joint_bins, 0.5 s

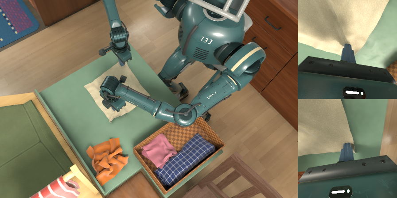R joints 106 57 -117 129 -91 71 70, 348 -202 14, 0 5 -100, 0 -100 -5, 0. L joints 79 3 -79 67 76 -96 -109, 512 -27 25, -1 1 -100, -16 99 1, 0. Torso joints 247. Base. Camera 734 437 1212, -28 -31 -91, -79 61 4

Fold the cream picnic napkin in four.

128 128 128 128 128 128 128 0 127 129 128 127 127 131 129 0 128 128 128 128
